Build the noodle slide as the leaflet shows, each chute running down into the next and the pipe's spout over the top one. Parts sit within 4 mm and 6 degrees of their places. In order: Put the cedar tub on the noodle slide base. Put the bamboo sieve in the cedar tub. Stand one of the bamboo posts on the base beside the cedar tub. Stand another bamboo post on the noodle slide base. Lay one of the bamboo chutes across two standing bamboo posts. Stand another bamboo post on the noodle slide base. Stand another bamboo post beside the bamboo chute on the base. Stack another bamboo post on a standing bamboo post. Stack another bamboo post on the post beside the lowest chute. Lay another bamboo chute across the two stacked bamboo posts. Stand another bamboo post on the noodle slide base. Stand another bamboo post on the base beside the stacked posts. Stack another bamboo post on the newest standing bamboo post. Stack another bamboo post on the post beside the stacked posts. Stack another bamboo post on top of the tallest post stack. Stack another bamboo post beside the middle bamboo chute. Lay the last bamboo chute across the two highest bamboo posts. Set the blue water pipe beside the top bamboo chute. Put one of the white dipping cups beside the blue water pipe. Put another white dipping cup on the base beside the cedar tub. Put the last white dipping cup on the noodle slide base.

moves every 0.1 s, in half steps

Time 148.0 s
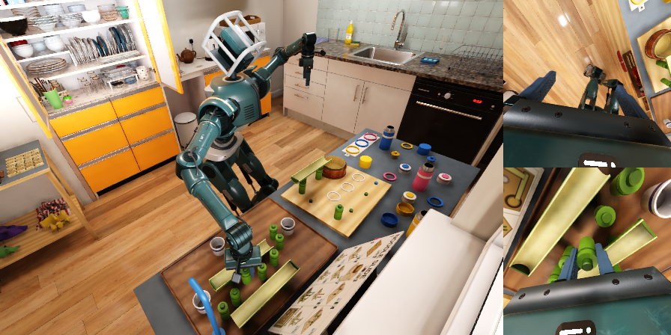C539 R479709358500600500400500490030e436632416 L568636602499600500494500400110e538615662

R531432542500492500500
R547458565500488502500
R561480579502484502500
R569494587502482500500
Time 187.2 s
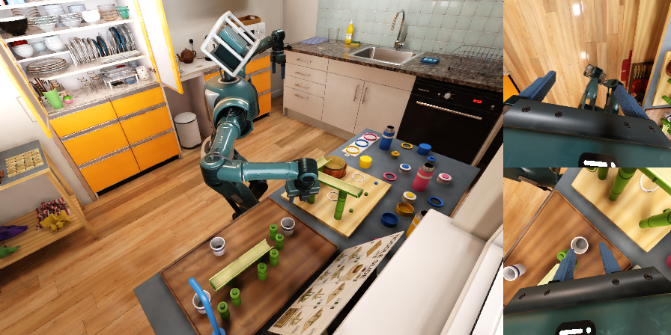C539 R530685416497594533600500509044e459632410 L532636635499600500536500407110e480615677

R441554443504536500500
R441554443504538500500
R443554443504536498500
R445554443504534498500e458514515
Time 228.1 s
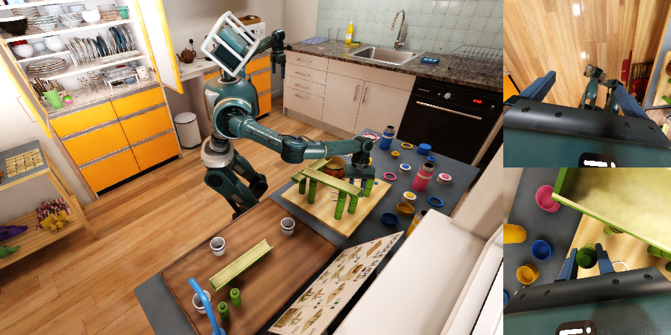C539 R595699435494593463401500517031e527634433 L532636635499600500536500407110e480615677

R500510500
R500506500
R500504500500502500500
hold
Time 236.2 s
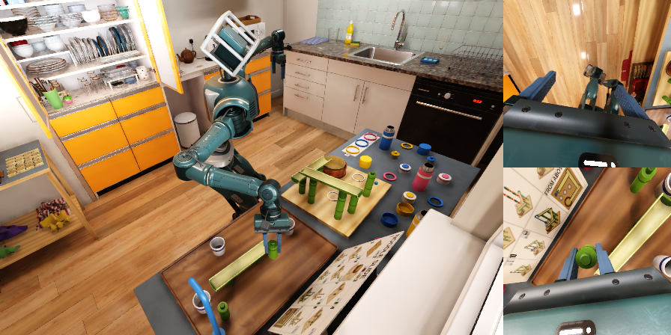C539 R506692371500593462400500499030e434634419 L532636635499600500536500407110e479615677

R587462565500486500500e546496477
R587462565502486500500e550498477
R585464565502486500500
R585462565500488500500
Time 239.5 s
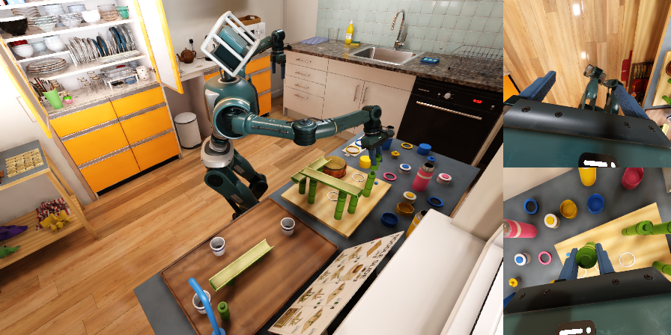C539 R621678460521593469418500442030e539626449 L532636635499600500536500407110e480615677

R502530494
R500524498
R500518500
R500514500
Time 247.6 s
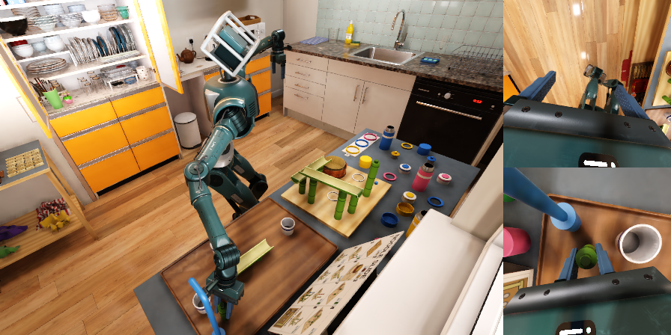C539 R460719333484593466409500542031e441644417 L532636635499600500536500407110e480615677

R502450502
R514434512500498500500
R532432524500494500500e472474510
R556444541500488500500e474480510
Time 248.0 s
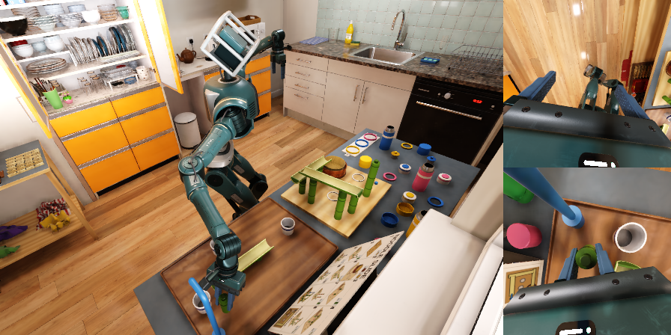C539 R462709334484593466409500541031e436639418 L532636635499600500536500407110e480615677

R573456553500482500500e478484510
R583464561500480500500e484484508
R585466565500482500500e494490502
R585468565500482500500
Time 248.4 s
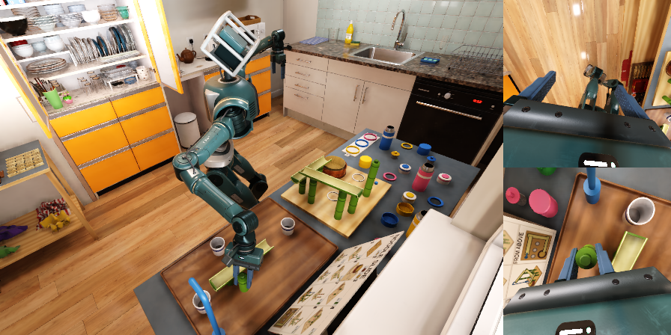C539 R477700346489593464404500529031e433636420 L532636635499600500536500407110e480615677

R587468565500480500500
R587468565502480500500e516492490
R587468565502480500500e518496490
R587466563500480500500e526498486
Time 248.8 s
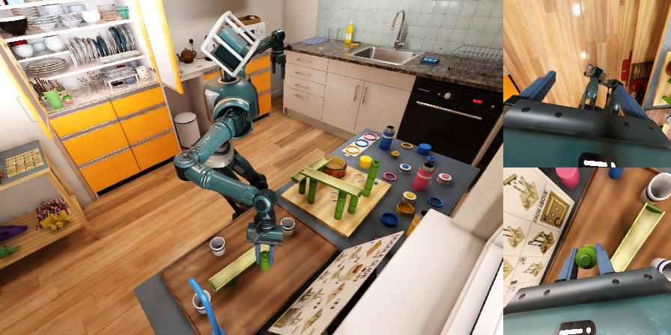C539 R498692361494593463401500514031e436634418 L532636635499600500536500407110e480615677

R587466563500482500500e530494484
R587468565500482500500e536496482
R587466565500480500500e546496481
R587466565500480500500
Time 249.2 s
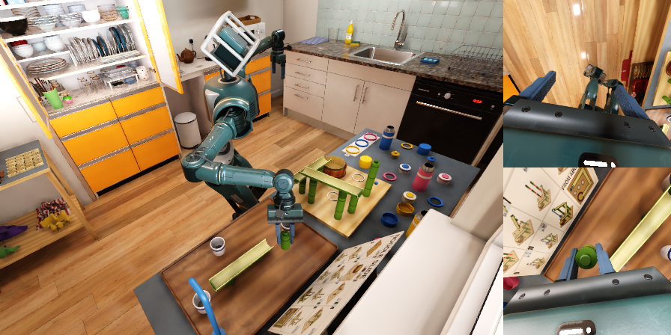C539 R516685375500593462400500500031e443633414 L532636635499600500536500407110e480615677

R587466565502480500500
R587468565502480500500
R585468565500480500500
R585468565500482500500
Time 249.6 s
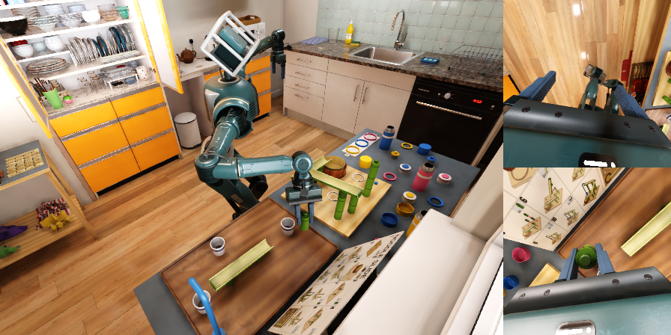C539 R535679389505593463401500486031e456631410 L532636635499600500536500407110e480615677

R587466565500482500500
R587466565500480500500
R587466565500480498500
R587466565500480498500
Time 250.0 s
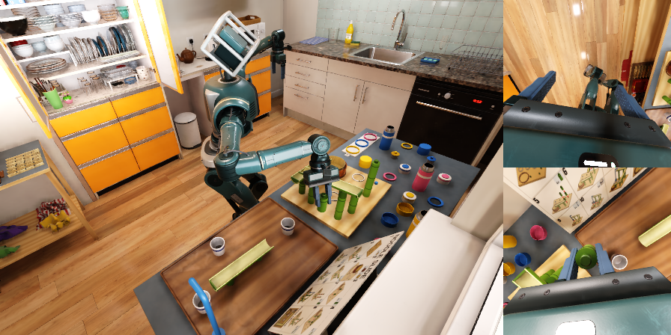C539 R553672402510593464404500472031e473629409 L532636635499600500536500407110e480615677

R587466565500482500500
R587468565500480500500
R587472567500480500500e586482521
R589480567500480498500e584478525
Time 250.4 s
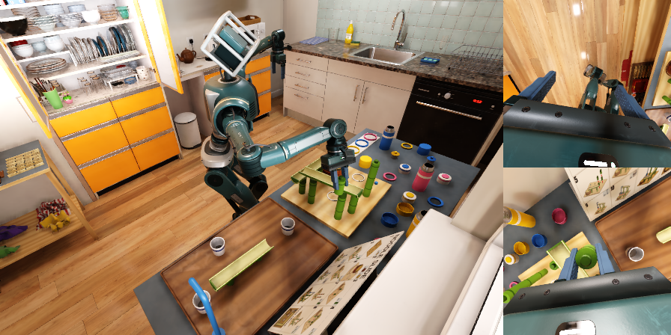C539 R569666415514593466408500461031e492626412 L532636635499600500536500407110e480615677

R589488567500480498500
R589500567500480500500
R583508565500482500500
R567524553500486498500
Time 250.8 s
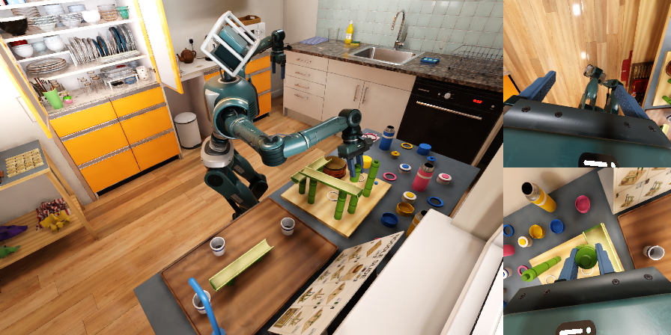C539 R590665430519593468415499447031e510623419 L532636635499600500536500407110e480615677

R548542537500490498500
R526554518500494500500
R510554506
R502534500
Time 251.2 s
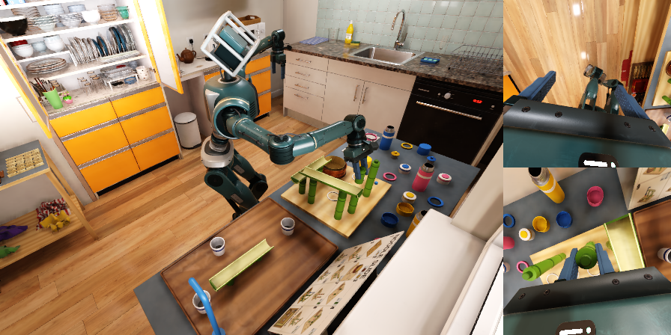C539 R596675436521593469418499443031e516626423 L532636635499600500536500407110e480615677

hold
hold
R498500500
R500502500
R500516498
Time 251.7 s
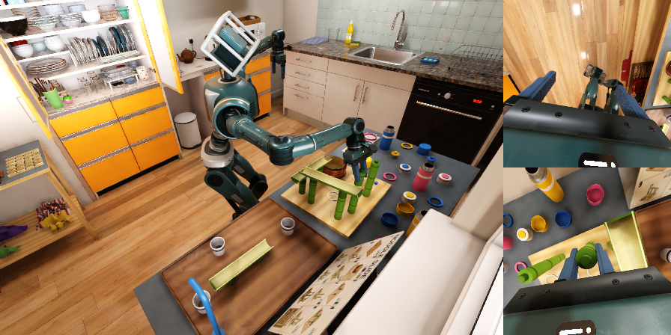C539 R596676436521593469418500443031e515627423 L532636635499600500536500407110e480615677

R500530496
R498530496
R500522498
R500518500
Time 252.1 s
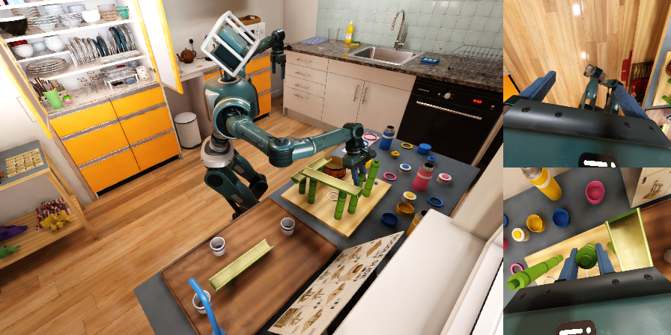C539 R596682435521593469418500443031e515628422 L532636635499600500536500407110e480615677

R500516500
R500514500
R500510500
R500506500
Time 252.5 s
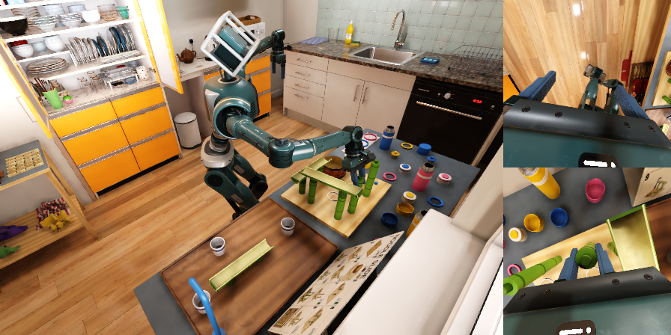C539 R596685435521593469418500443031e515629422 L532636635499600500536500407110e480615677

hold
hold
R500504500500500500512
hold
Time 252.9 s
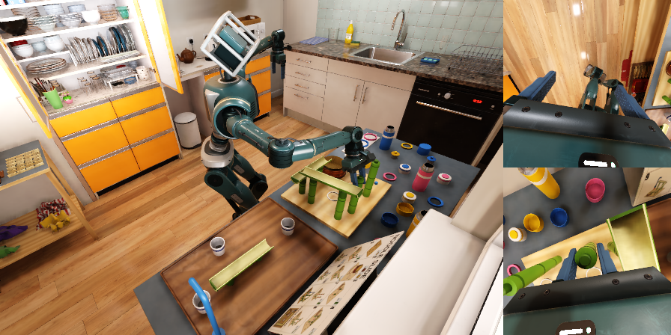C539 R596685435521593469418500443036e515629422 L532636635499600500536500407110e480615677

hold
hold
R500486500
R500464500
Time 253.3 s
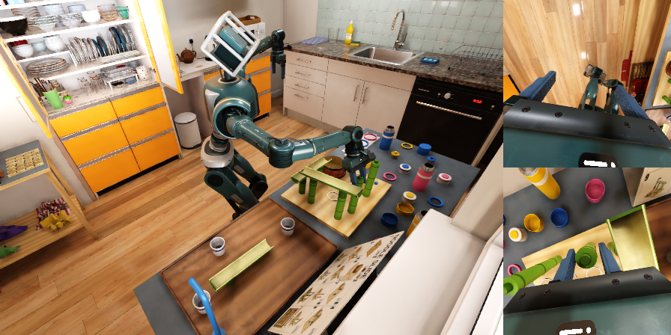C539 R596683435521593469418500443043e515629422 L532636635499600500536500407110e480615677

R498436500
R498414498
R486410492500504500500
R468422484500510500500
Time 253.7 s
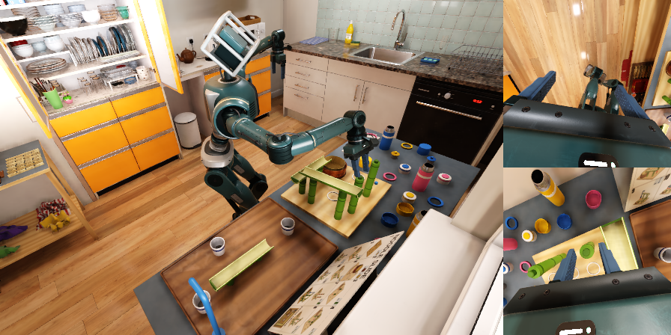C539 R595669434521593469417500444043e514625422 L532636635499600500536500407110e480615677

R448448471500518500523
R430478463498524500500
R419508457498528500500
R411526451498530500500
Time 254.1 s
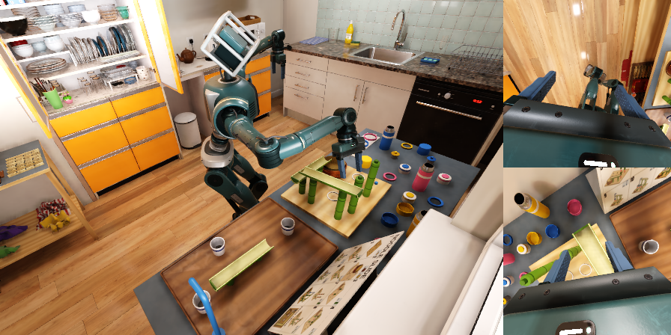C539 R582662427516592465410500457066e505624416 L532636635499600500536500407110e480615677

R407536449500532500500
R405540449500532500500
R405540449498532500500
R405538449498534500500
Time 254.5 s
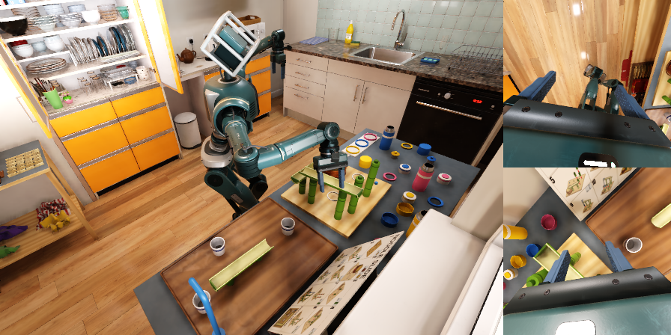C539 R559671415508592461402501482066e487628411 L532636635499600500536500407110e480615677

R405538451498534502500
R405538451498532502500
R405538451500532502500e416510499
R405540451500532500500e416512503 Le504504500
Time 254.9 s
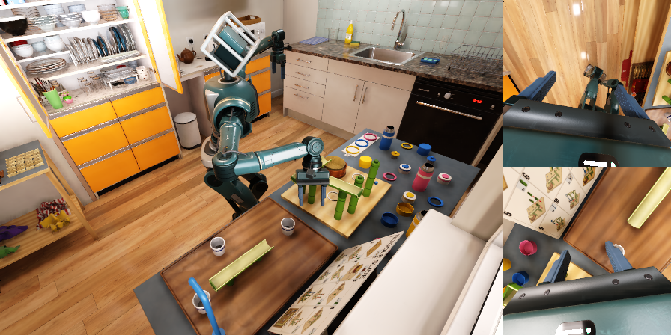C539 R539679405498592460400500506066e469629409 L532636635499600500536500407110e480615677

R405540451498532500500e418512507 Le498496500
R407538451498532500500
R405538451500532502500
R405538451500532502500
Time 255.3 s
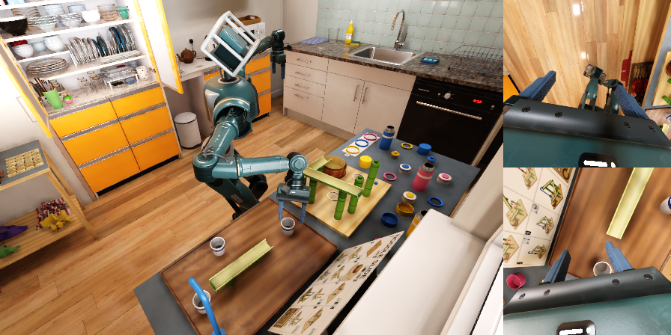C539 R519687394488591461404500529066e452631411 L532636635499600500536500407110e479614677

R405538451498534502500e436504521
R405538453498534500500e438504523
R407538453498532500500e440504525
R405538453498532502500e450502523
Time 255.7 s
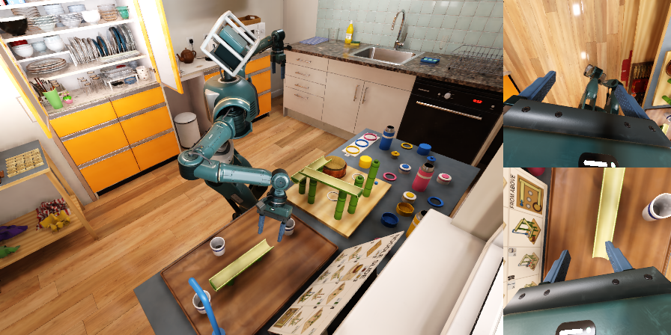C539 R499695384479591463414500551066e439631416 L532635635499600500536500407110e479614677

R407538453500532502500e454504523
R407538453500532500500
R409538455498532500500
R415538457498530502500e478504514
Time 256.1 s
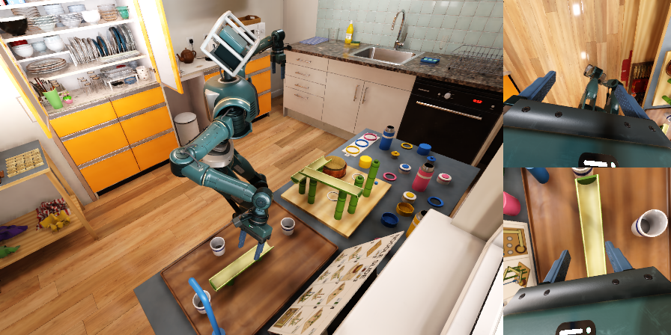C539 R479703374470590469428500569066e431631421 L532636635499600500536500407110e479614677

R434540465498522502500e486512510
R458546479500514500500
R480538492500506500500
R494520498
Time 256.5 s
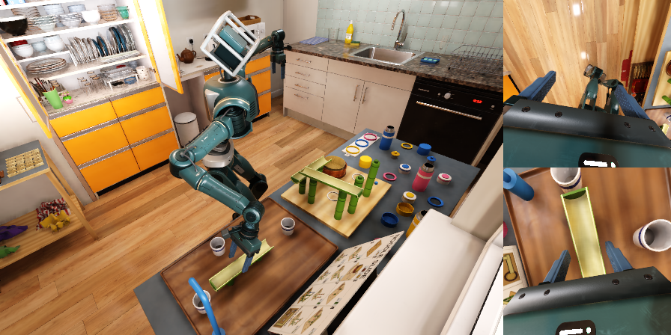C539 R471711370467590472434500576066e429633422 L532636635499600500536500407110e479614677

hold
hold
hold
R502514498500498500500
R502530496
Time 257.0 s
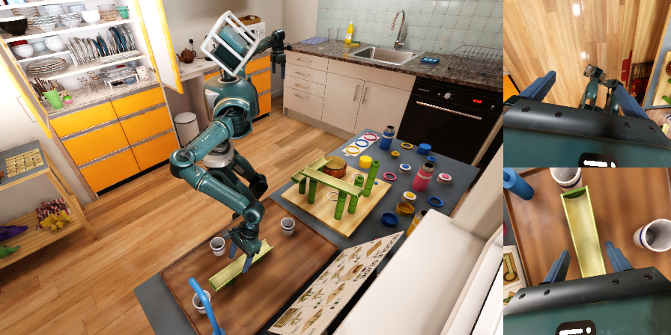C539 R471712370467590471434500575066e430634421 L532636635499600500536500407110e479614677

R500534496500498500500
R500526498
R500516500
R500512500e498510502
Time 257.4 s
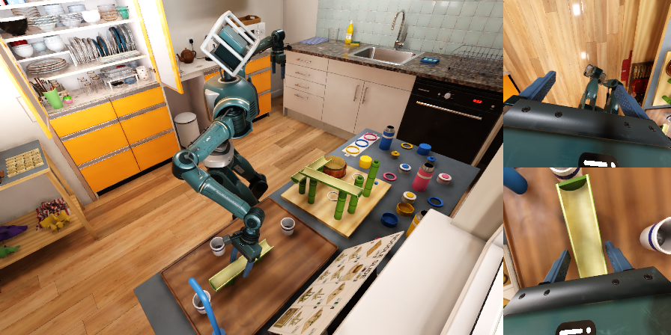C539 R472718370467590471433500575066e432634420 L532636635499600500536500407110e479614677

R500506500e498508502
hold
hold
R500500500500500500476
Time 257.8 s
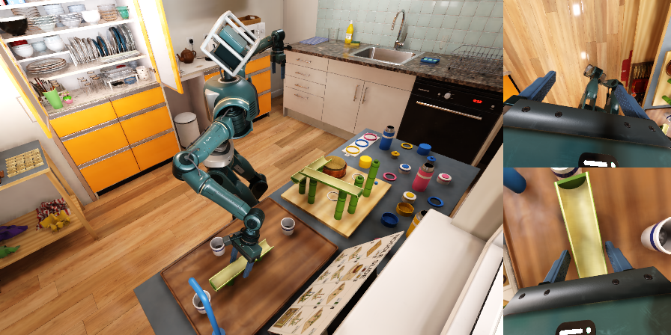C539 R471719370467590471433500575066e432635420 L532636635499600500536500407110e479614677

hold
hold
hold
hold
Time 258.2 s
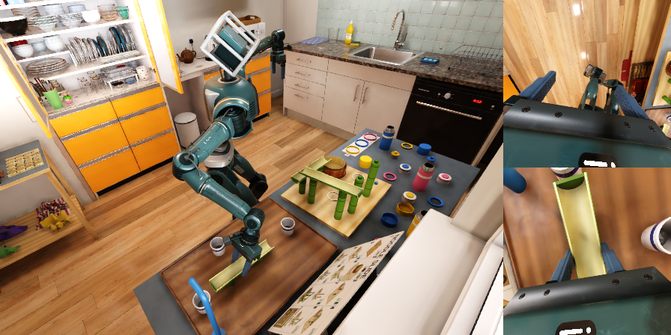C539 R472719370467590471433500574049e432635420 L532636635499600500536500407110e479614677

hold
hold
R500500500500500500504
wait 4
R500476500
R502450502500502500500
R516434512500510500500e492490504
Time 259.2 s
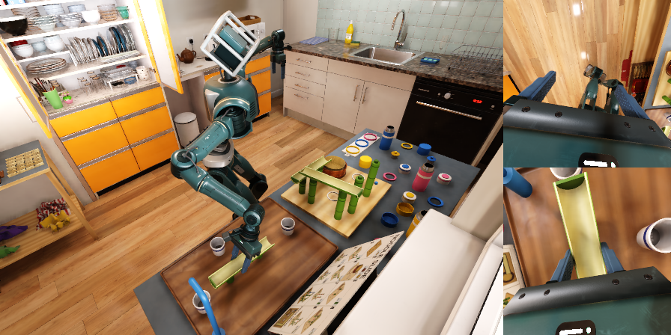C539 R472712370467590471434500575049e431634421 L532636635499600500536500407110e479614677

R530434520500520500500e506496496
R546446531500530500500e526502484
R554462535500536502500e542504477
R558470539502540502500
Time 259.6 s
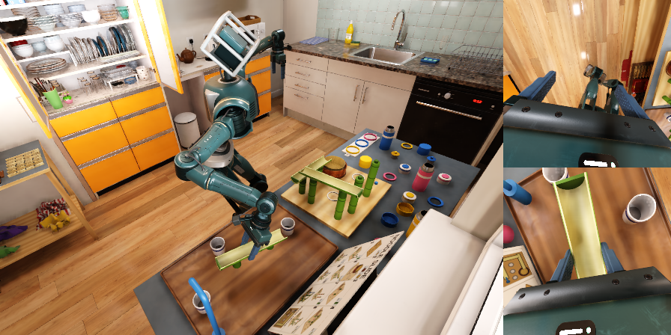C539 R482702377461590479453500588049e435634418 L532635635499600500536500407110e479614677

R560470539500540500500
R558470539498538498500e546490479
R560470537498538496500e546488481
R558472537496538492500e538482484
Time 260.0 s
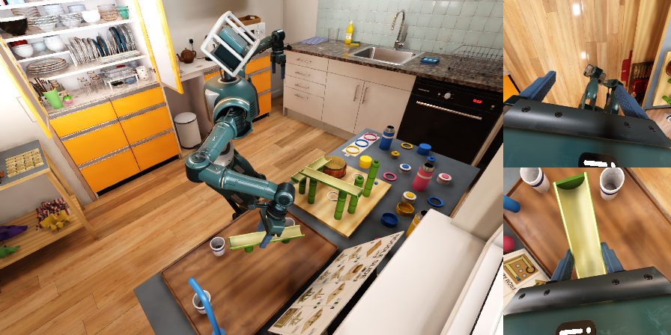C539 R494696384459591490480502598049e445632414 L532636635499600500536500407110e479614677

R558474535494538488500e532486488
R558474535494538488500
R560472535496538488500
R562472535498538488500
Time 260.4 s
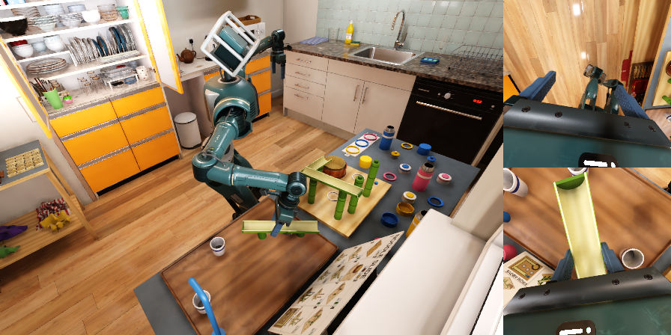C539 R506690392465594496508507599049e452631412 L532636635499600500536500407110e479614677

R560472537500536488500
R560472537500538490500
R562472539502538492500
R562472539506538492500
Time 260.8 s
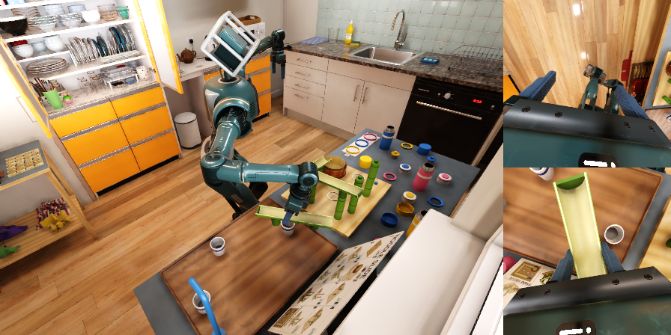C539 R519685400472596506535504594049e459631410 L532636635499600500536500407110e479614677

R562470539506538494500
R562470539508538496500
R562470539508538498500
R562470537508538500500
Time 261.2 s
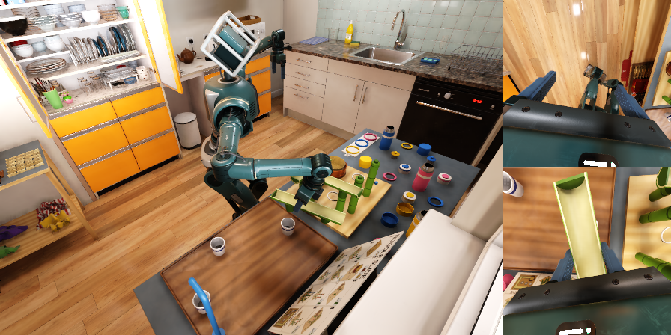C539 R532678408478596518560498580049e468630409 L532636635499600500536500407110e479614677

R562470539508538500500
R562470539510538502500
R562470539510540502500
R560470537510538504500
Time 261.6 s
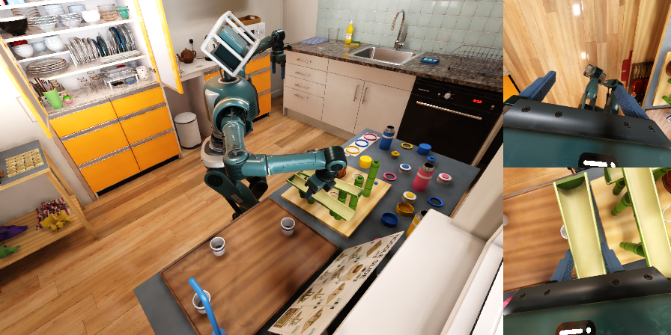C539 R545672416484594530580495560049e479628409 L532636635499600500536500407110e479614677

R560470537508538506500
R558470537508538508500
R558472537508538510500e548484511 Le500500500
R560476537508536508500
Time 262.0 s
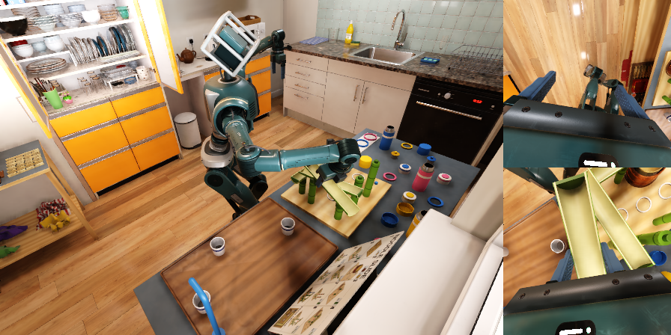C539 R558666424487591539593498536049e489626411 L532636635499600500536500407110e479614677

R562478535506538508500
R560480535504538506500
R562480535502540502500
R564480537500540500500
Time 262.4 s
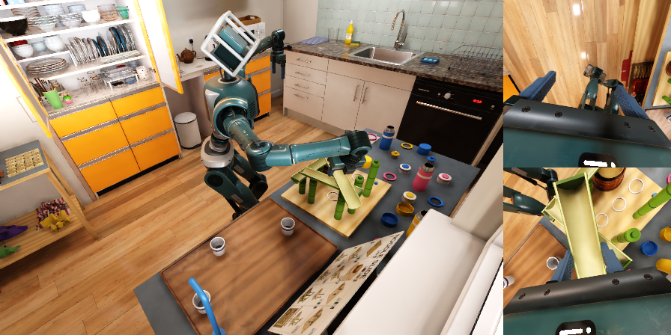C539 R571662431497590544600500508049e497624414 L532636635499600500536500407110e479614677

R564480537500540500500
R566480535500538500500
R566480533500540500500
R564478535500540500500
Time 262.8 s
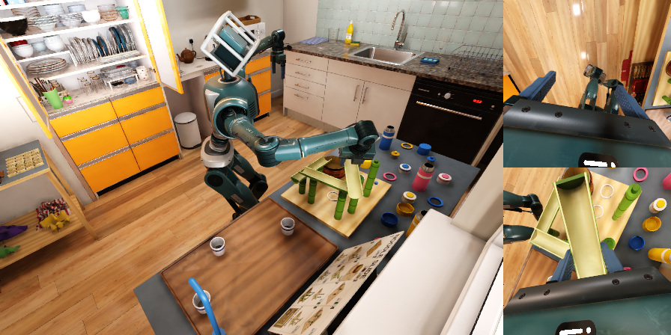C539 R584658439509590543598500479049e504622417 L532636635499600500536500407110e479614677

R564478535500540500500
R564480533500540500500
R564480533500540500500
R564480533500540500500
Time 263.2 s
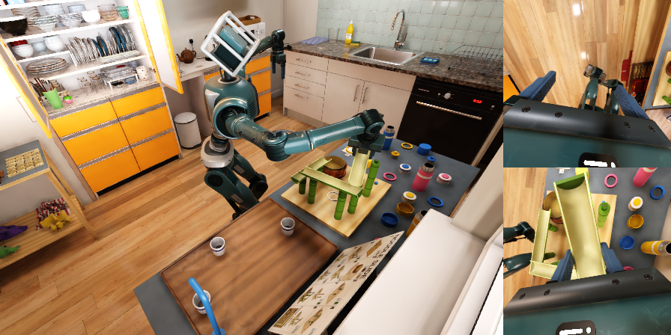C539 R598654446521590538588500452049e512620421 L532636635499600500536500407110e479614677

R564484533500538500500
R562496531500538500500e534484526
R556512527500536500500e532488524
R542530521500526500500
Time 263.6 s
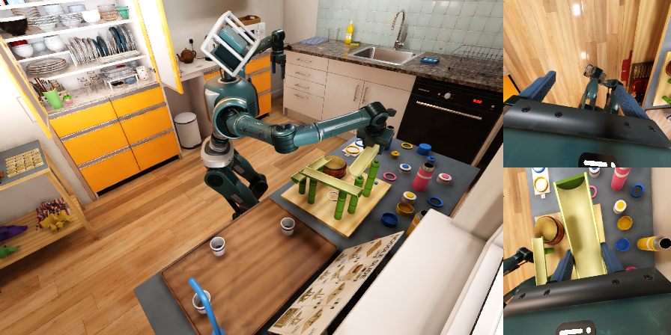C539 R610655452530590531572500431049e519617426 L532636635499600500536500407110e479614677

R526542512500516500500
R512530504500508500500
R504512502
hold
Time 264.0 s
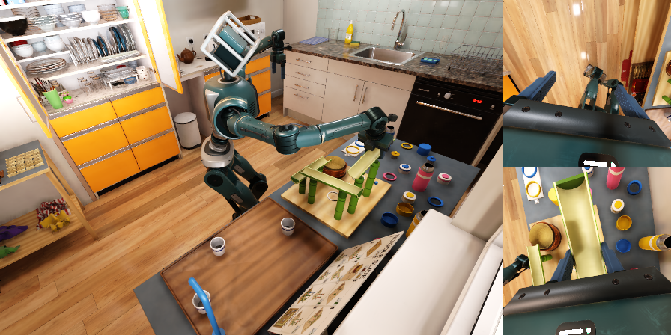C539 R613660453532590530569500427049e521619427 L532636635499600500536500407110e479614677

hold
R500514500500498500500
R502528500500496500500
R502530498
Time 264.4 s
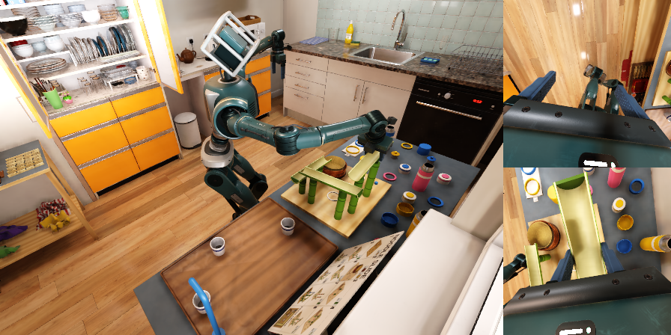C539 R613664453531590530570500428049e521620427 L532636635499600500536500407110e479614677

R502520500
R500516500
R500514500
R500514498
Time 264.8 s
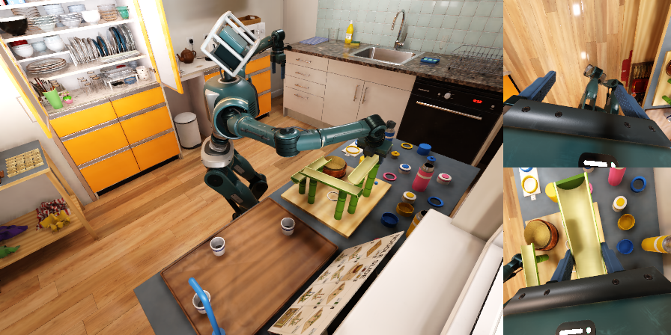C539 R613667453531590530570500429049e521622427 L532636635499600500536500407110e479614677

R500512500
hold
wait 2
R500500500500500500500
hold
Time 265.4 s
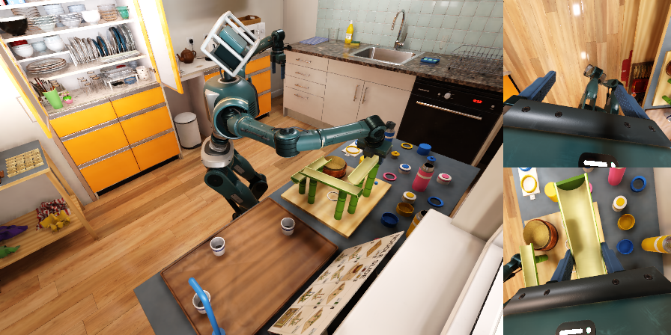C539 R613668453531590530570500428049e521622427 L532636635499600500536500407110e479614677

hold
hold
R500500500500500500512
hold
hold
